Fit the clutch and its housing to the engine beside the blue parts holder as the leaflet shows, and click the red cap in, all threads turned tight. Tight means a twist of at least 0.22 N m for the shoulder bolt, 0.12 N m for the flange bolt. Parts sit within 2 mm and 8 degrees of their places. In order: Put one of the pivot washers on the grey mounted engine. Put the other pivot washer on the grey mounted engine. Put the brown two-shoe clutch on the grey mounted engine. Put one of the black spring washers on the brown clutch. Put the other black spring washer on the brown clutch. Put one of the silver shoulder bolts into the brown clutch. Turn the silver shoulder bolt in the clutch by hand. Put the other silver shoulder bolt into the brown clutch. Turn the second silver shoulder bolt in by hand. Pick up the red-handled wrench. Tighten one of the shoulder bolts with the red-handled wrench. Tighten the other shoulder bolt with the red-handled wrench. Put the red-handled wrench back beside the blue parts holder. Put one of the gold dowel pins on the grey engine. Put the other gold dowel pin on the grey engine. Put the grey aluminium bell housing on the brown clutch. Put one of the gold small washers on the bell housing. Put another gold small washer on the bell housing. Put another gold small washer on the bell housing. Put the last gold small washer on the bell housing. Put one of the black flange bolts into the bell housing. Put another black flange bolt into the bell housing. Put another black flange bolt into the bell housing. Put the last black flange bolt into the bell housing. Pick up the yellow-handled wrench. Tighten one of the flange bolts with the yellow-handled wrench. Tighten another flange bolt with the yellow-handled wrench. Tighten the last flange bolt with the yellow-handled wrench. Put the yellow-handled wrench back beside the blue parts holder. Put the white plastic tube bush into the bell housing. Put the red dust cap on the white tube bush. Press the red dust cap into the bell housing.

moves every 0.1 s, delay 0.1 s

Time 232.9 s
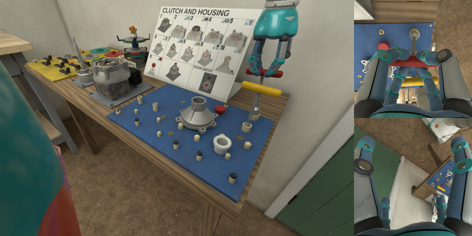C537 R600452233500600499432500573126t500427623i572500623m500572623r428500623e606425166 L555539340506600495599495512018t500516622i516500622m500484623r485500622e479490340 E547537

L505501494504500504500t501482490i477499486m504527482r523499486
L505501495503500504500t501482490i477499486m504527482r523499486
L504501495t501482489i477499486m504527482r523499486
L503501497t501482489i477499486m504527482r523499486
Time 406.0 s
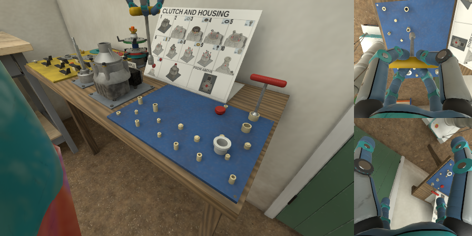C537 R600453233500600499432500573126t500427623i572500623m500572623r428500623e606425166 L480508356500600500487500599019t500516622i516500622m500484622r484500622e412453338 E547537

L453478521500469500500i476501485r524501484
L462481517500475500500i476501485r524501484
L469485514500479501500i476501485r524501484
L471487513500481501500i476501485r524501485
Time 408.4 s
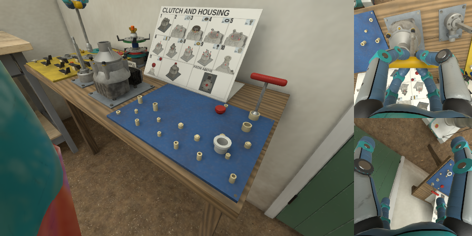C537 R600452233500600499432500573126t500427623i572500623m500572623r428500623e606425166 L431507378499600500400499503019t500516622i516500622m500484622r484500622e391446318 E547537

L497508498500491499500i476502485r524502485
L499504499500496500500i476502485r524502485
L500500499i476502485r524502485
Li476502485m500524486r524502485
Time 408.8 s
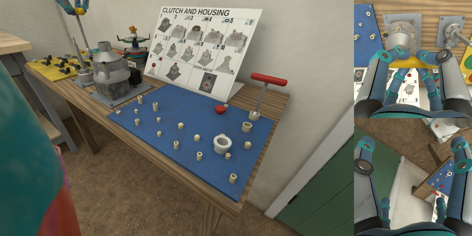C537 R600452233500600499432500573126t500427623i572500623m500572623r428500623e606425166 L431510378500600500401500490019t500516622i516500622m500484622r484500622e391446317 E547537

Li476502485r524502485
Li476502485r524502485
Li476502485r524502485
L499499500i476502485r524502485
L499500500i476502485r524502485
L499501500i476502485r524502485
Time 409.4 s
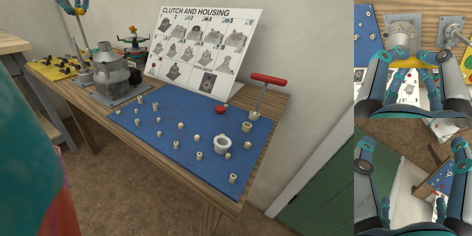C537 R600452233500600499432500573126t500427623i572500623m500572623r428500623e606425166 L430511378500600500401500490019t500516622i516500622m500484622r484500622e391446317 E547537

L499502499i476502485r524502485
L499502499i476502485r524502485
L500502499i476502485r524502485
L500503500i476502485r524502485
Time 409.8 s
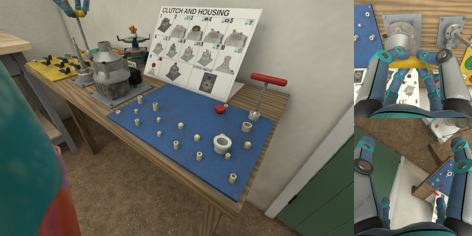C537 R600452233500600499432500573126t500427623i572500623m500572623r428500623e606425166 L430512378500600500401500490019t500516622i516500622m500484622r484500622e391446317 E547537

Li476502485r524502485
Li476502485r524502485
Li476502485r524502485
Li476502485r524502485
L499501499500502500500i476502485r524502485
L500500499500511500500i476502485r524502485
L500500500500524500500i476502485r524502485
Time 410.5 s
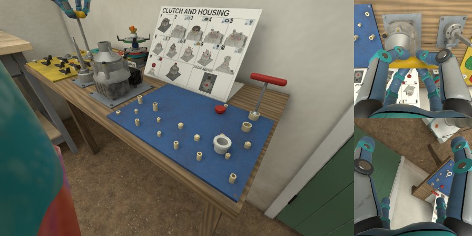C537 R600452233500600499432500573126t500427623i572500623m500572623r428500623e606425166 L430512378500600500400500491018t500515622i516500622m500484622r484500622e391446318 E547537

L500500500499539500500i476503486r524502485
L500500500499549501500i476503485r524503485e499504501
L500500499500555501500i476503485r524503485
L500500499500557500500i476503485r524503485
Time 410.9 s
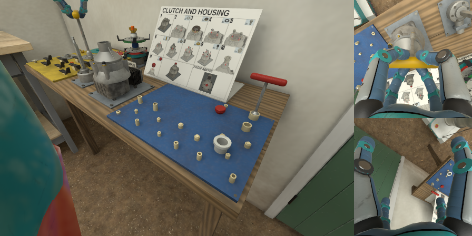C537 R600452233500600499432500573126t500427623i572500623m500572623r428500623e606425166 L430512378500600500409500541018t500515622i516500622m500484622r484500622e391446318 E547537

L499500499499557500500i476503485r524503485
L500500500499557501500i476503485r524503485
L500500500500557501500i476503485r524503485
L499500500500557500500i476503485r524503485
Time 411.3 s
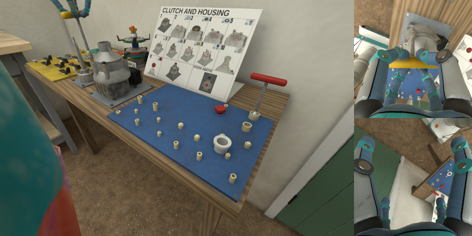C537 R600452233500600499432500573126t500427623i572500623m500572623r428500623e606425166 L431512378500600500470500595018t500515622i516500622m500484622r484500622e391446318 E547537

L499500499499557500500i476503485r524503485
L499500500499556501500i476503485r524503485
L499500500500557501500i476503485r524503485e499504501
L499500500500557500500i476503485r524503485
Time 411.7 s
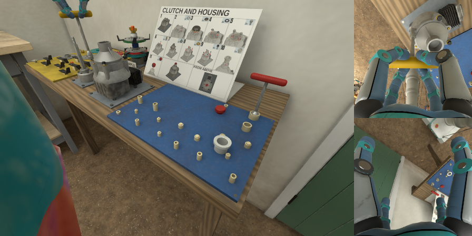C537 R600452233500600499432500573126t500427623i572500623m500572623r428500623e606425166 L431512378500600500551500586018t500515622i516500622m500484622r484500622e391446318 E547537

L499500499499557500500i476503485r524503485
L499500499499557501500i476503485r524503485
L499500500499557501500i476503485r524503485
L499500500499557500500i476503485r524503485
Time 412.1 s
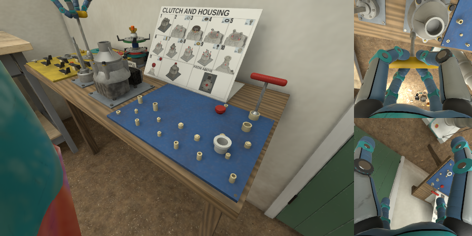C537 R600452233500600499432500573126t500427623i572500623m500572623r428500623e606425166 L431512378500600500598500519018t500515622i516500622m500484622r484500622e391447318 E547537

L499500500499556500500i476503485r524503485
L499500500500556500500i476503485r524503485
L500501500500557501500i476503485r524503485
L500501499500557501500i476503485r524503485e499504501
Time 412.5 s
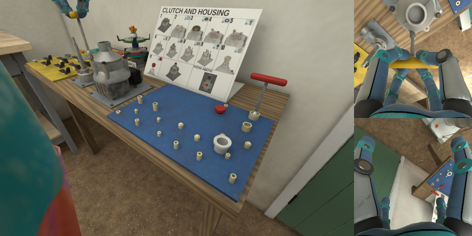C537 R600452233500600499432500573126t500427623i572500623m500572623r428500623e606425166 L431512378500600500580500440018t500515622i516500622m500484622r484500622e391447318 E547537

L499501499499556500500i476503485r524503485
L499501500499554500500i476503485r524503485
L499501500500545501500i476503485r524503485
L500500500500532501500i476503485r524503485
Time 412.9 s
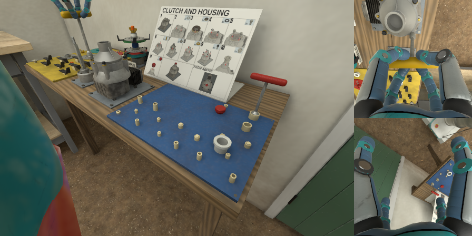C537 R600452233500600499432500573126t500427623i572500623m500572623r428500623e606425166 L431512378500600500511500401018t500515622i516500622m500484622r484500622e390448318 E547537

Li476503485r524503485
L499500500500500500500i476503485r524503485
L499498500500495500500i476503485r524503485
L500495500500492500500i476503485r524503485
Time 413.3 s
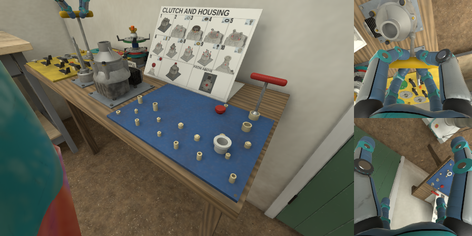C537 R600452233500600499432500573126t500427623i572500623m500572623r428500623e606425166 L431512378500600500484500401018t500515622i516500622m500484622r484500622e390448318 E547537

L500494500500479499500i476503485r524503485
L500496500501464499500i476503485r524503485
L499497499501452500500i476503485r524503485
L499498499501446500500i476503485r524503485
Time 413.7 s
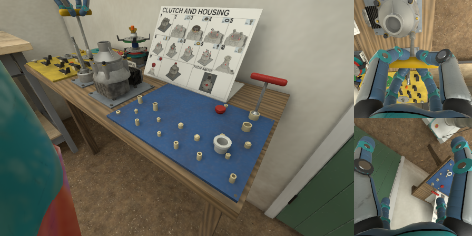C537 R600452233500600499432500573126t500427623i572500623m500572623r428500623e606425166 L431511378500600500514500401018t500515622i516500622m500484622r484500622e390447318 E547537

L499498500500443499500i476503485r524503485
L500498500500443499500i476503485r524503485e500502501
L500499500501443500500i476503485r524503485
L500499499501442500500i476503485r524503485
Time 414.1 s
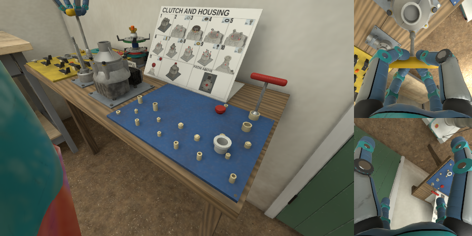C537 R600452233500600499432500573126t500427623i572500623m500572623r428500623e606425166 L431511378500600499582499443018t500515622i516500622m500484622r484500622e390447318 E547537

L499499499501442500500i476503485r524503485
L499498499501443499500i476503485r524503485
L499498499501443499500i476503485r524503485
L500498500500442499500i476503485r524503485
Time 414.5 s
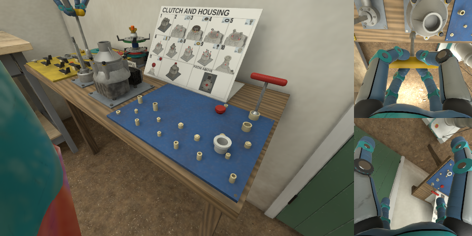C537 R600452233500600499432500573126t500427623i572500623m500572623r428500623e606425166 L431511378500600500597500524018t500515622i516500622m500484622r484500622e390446317 E547537

L500498500500442500500i476503485r524503485e500502501
L500499500500443500500i476503485r524503485
L500499499501443500500i476503485r524503485
L499498499501442500500i476503486r524503485
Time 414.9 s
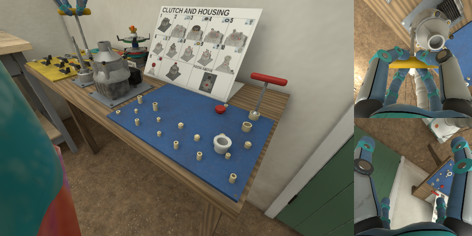C537 R600452233500600499432501573126t500427623i572500623m500572623r428500623e606425166 L431511378500600500546500589018t500515622i516500622m500484622r484500622e390447317 E547537

L499498499501442500500i476503486r524503485
L499498500501443499500i476503485r524503485
L499499500500443499500i476504485r524503485e499502500
L499499499500442499500i476504485r524503485
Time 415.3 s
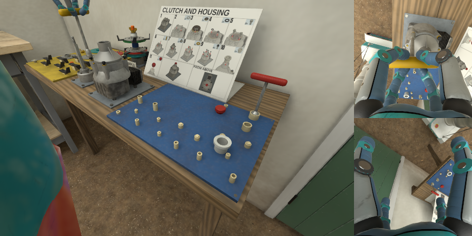C537 R600452233500600499432500573126t500427623i572500623m500572623r428500623e606425166 L430511378500600500464500593018t500515622i516500622m500484622r484500622e391446317 E547537

L500498499501442500500i476504485r524503485
L500498499500443500500i476504485r524504485
L500498500500443500500i476504485r524504485
L499499500500445500500i476504485r524504485
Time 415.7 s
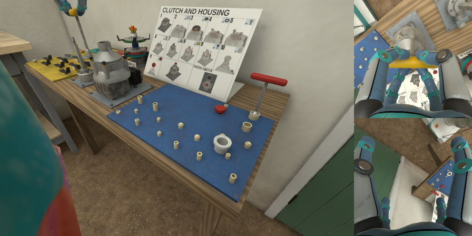C537 R600452233500600499432500573126t500427623i572500623m500572623r428500623e606425166 L430511378500600500406500534018t500515622i516500622m500484622r484500622e391446317 E547537

L499499499501454499500i476504485r524504485
L500498499501467499500i476504485r524504485
L500498499500482500500i476504485r524504485
Li476504485r524504485
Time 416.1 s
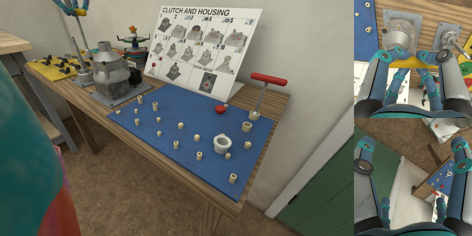C537 R600452233500600499432500573126t500427623i572500623m500572623r428500623e606425166 L430511378500600500405500468018t500515622i516500622m500484622r484500622e391445317 E547537

L500499500500499500500i476504485r524504485
Li476504485r524504485
Li476504485r524504485
Li476504485r524504485
L500499500i476504485r524504485
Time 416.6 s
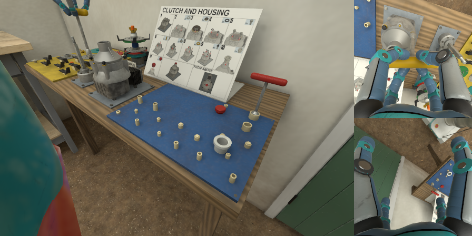C537 R600452233500600499432500573126t500427623i572500623m500572623r428500623e606425166 L430511378500600500407500463018t500515622i516500622m500484622r484500622e391445317 E547537

L500500500i476504485r524504485
L499502500i476504485r524504485
L499503500i476504485r524504485
L500503500i476504485r524504485
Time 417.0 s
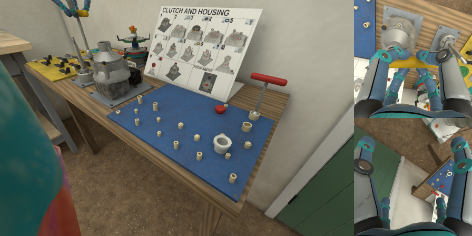C537 R600452233500600499432500573126t500427623i572500623m500572623r428500623e606425166 L430512378500600500407500463018t500515622i516500622m500484622r484500622e391445317 E547537

Li476504485r524504485
Li476504485r524504485
L499501499i476504485r524504485
Li476504485r524504485
L499501499500502500500i476504485r524504485
L499500500500511500500i476504485r524504485
L499500500500523500500i476504485r524504485
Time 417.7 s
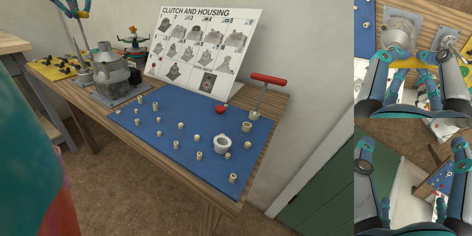C537 R600452233500600499432500573126t500427623i572500623m500572623r428500623e606425166 L430512378500600500407500464018t500515622i516500622m500484622r484500622e391445318 E547537

L500500500499537500500i476504485r524504485e499504501
L500500499499548501500i476504485r524504485
L500500499500554501500i476504485r524504485
L500500499500555500500i476504485r524504485
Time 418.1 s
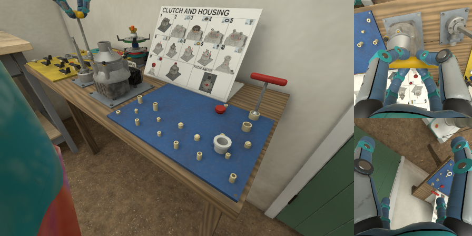C537 R600452233500600499432500573126t500427623i572500623m500572623r428500623e606425166 L431512378500600500401500513018t500515622i516500622m500484622r484500622e391446318 E547537

L500500500499555500500i476504485r524504485
L500500500499556501500i476504485r524504485
L500500500500556501500i476504485r524504485
L499500499500556500500i476504485r524504485
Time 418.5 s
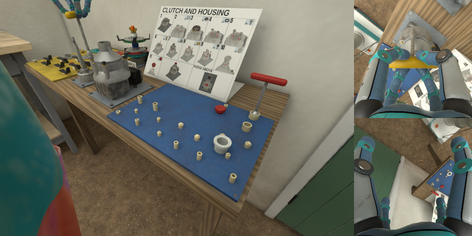C537 R600452233500600499432500573126t500427623i572500623m500572623r428500623e606425166 L431512378500600500442500581018t500515622i516500622m500484622r484500622e391446318 E547537

L499500499499555500500i476504485r524504485
L499500499499555500500i476504485r524504485e499504501
L500500500500555500500i476504485r524504485
L499500500500556500500i476504485r524504485
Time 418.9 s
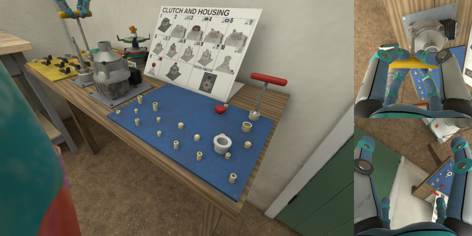C537 R600452233500600499432500573126t500427623i572500623m500572623r428500623e606425166 L431512378500600500520500598018t500515622i516500622m500484622r484500622e391446318 E547537

L499500499499556501500i476504485r524504485
L499500499499555501500i476504485r524504485
L499500500500555501500i476504485r524504485
L499500500500556500500i476504485r524504485
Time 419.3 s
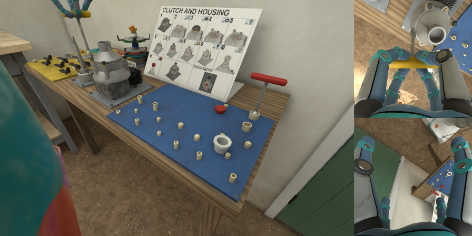C537 R600452233500600499432500573126t500427623i572500623m500572623r428500623e606425166 L431512378500600500585500553018t500515622i516500622m500484622r484500622e391447318 E547537

L499500499499556500500i476504485r524504485
L499500500499555500500i476504485m499523486r524504485
L499500500500555501500i476504485r524504485e499504501
L499500500500555501500i476504485r524504485
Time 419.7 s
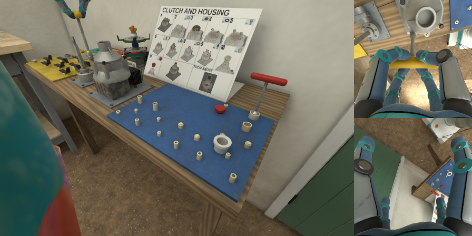C537 R600452233500600499432500573126t500427623i572500623m500572623r428500623e606425166 L431512378500600500596500474018t500515622i516500622m500484622r484500622e391446318 E547537

L499500500499556500500i476504485r524504485
L499500500499556500500i476504485r524504485
L500500500500555500500i476504485r524504485
L500500500500552500500i476504486r524504485
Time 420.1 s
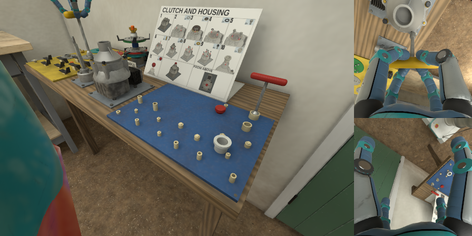C537 R600452233500600499432500573126t500427623i572500623m500572623r428500623e606425166 L431512378500600500546500411018t500515622i516500622m500484622r484500622e391447318 E547537

L499500500500543501500i476504485r524504485
L500500500500530501500i476504485r524504485
L500500499i476504485r524504485
L500500499500500500500i476504486r524504485
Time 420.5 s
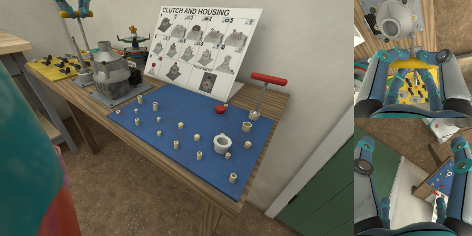C537 R600452233500600499432500573126t500427623i572500623m500572623r428500623e606425166 L431512378500600500486500401018t500515622i516500622m500484622r484500622e391447318 E547537

L499497500500495500500i476504486r524504485
L499495500500492500500i476504485r524504485
L500495500500479499500i476504485r524504485
L500496500501464499500i476504485r524504485
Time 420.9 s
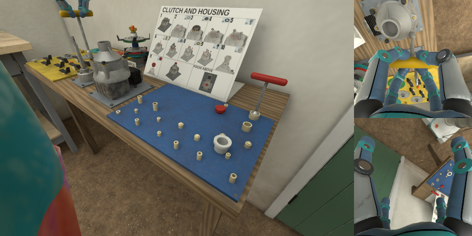C537 R600451233500600499432501573126t500427623i572500623m500572623r428500623e606425166 L431512378499600500489500401018t500515622i516500622m500484622r484500622e391447318 E547537

L499497500501452500500i476504485r524504485e499502500
L499498499500446500500i476504485r524504485
L500498500501443499500i476504485r524504485
L500498500501442500500i476504485r524504485
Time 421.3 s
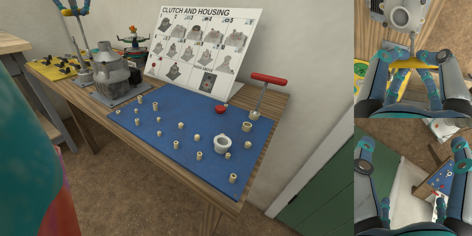C537 R600451233500600499432500573126t500427623i572500623m500572623r428500623e606425166 L431511378500600500551500414018t500515622i516500622m500484622r484500622e390447318 E547537

L500498499500443500500i476504485r524504485
L500498499501443499500i476504485r524504485
L499499499501442499500i476504485r524504485
L499498499501442499500i476504485r524504485e499502500
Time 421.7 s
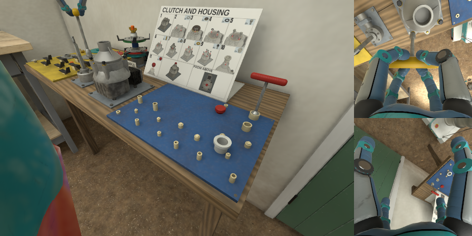C537 R600452233500600499432501573126t500427623i572500623m500572623r428500623e606425166 L431511378500600500598500482018t500515622i516500622m500484622r484500622e391446318 E547537

L499498500500443500500i476504485r524504485
L500498500500443500500i476504485r524504485
L500499499501442500500i476504485r524504485
L499499499501442500500i476504485r524504485
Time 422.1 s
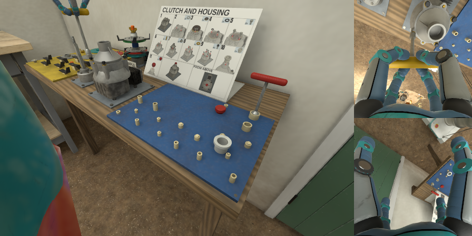C537 R600452233500600499432500573126t500427623i572500623m500572623r428500623e606425166 L431511378500600499578500562018t500515622i516500622m500484622r484500622e391447318 E547537

L499498499501443499500i476504485r524504485
L499498500501443499500i476504485r524504485
L500498500500443500500i476504485r524504485
L500499500500442500500i476504485r524504485e500502501
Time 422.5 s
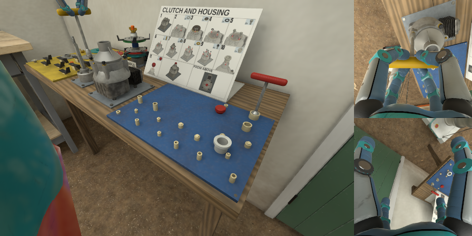C537 R600452233500600499432500573126t500427623i572500623m500572623r428500623e606425166 L430511378500600500505500600018t500515622i516500622m500484622r484500622e391446317 E547537

L500499499501442500500i476504485m499523486r524504485
L499498499501443499500i476504485m499523486r524504485
L499498499500443499500i476504485m499523486r524504485
L499499500500442500500i476505485m499523486r524504485
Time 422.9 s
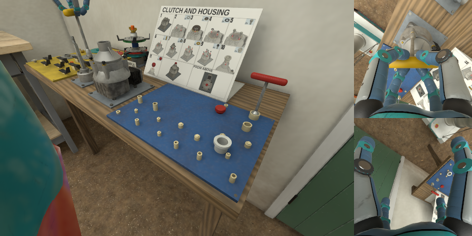C537 R600451233500600499432501573126t500427623i572500623m500572623r428500623e606425166 L430511378500600500428500570018t500515622i516500622m500484622r484500622e391446317 E547537

L500499500500442500500i476505485m499523486r524504485
L500499499501445500500i476505485m499523486r524504485
L500498499501455499500i476505485m499523486r524504485e498503500
L499498499500467499500i476505485m499523486r524505485
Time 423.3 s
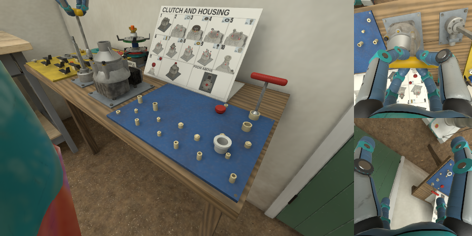C537 R600451233500600499432501573126t500427623i572500623m500572623r428500623e606425166 L430511378500600500400500493018t500515622i516500622m500484622r484500622e391445317 E547537

L500498500500482500500i476505485m499523486r524505485
Li476505485m499523486r524505485
L500499500500499500500i476505485m499523486r524505485
Li476505485m499523486r524505485
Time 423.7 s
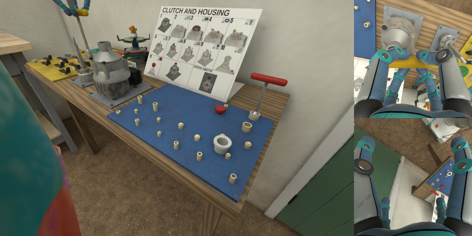C537 R600452233500600499432501573126t500427623i572500623m500572623r428500623e606425166 L431511378500600500407500463018t500515622i516500622m500484622r484500622e391446317 E547537

L499498499i476505485m499523486r524505485
Li476505485m499523486r524505485
L500499499i476505485m499523486r524505485
L500501499i476505485m499523486r524505485
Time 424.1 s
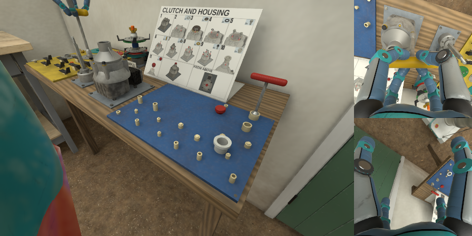C537 R600452233500600499432500573126t500427623i572500623m500572623r428500623e606425166 L430511378500600500407500463018t500515622i516500622m500484622r484500622e391446317 E547537

L499502499i476505485m499523486r524505485
L499502500i476505485m499523486r524505485
L500502500i476505485m499523486r524505485
L500501499i476505485m499523486r524505485
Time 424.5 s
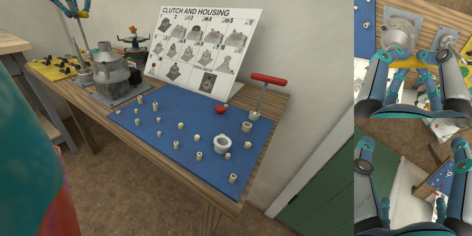C537 R600452233500600499432500573126t500427623i572500623m500572623r428500623e606425166 L430513378500600500407500463018t500515622i516500622m500484622r484500622e391446317 E547537

Li476505485m499523486r524505485
Li476505485m499523486r524505485
Li476505485m499523486r524505485
L499500500500502500500i476505485m499523486r524505485
L499500500500511500500i476505485m499523486r524505485
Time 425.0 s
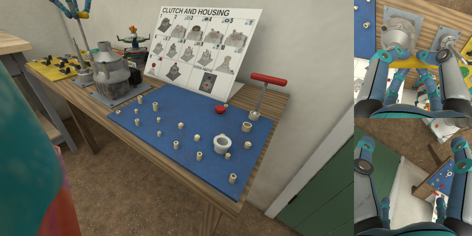C537 R600452233500600499432500573126t500427623i572500623m500572623r428500623e606425166 L430513378500600500407500463018t500515622i516500622m500484622r484500622e391446318 E547537

L500500500500523500500i476505485m499523486r524505485
L500499500500537500500i476505485r524505485
L500500500500548500500i476505485r524505485
L500500500499554501500i476505485r524505485
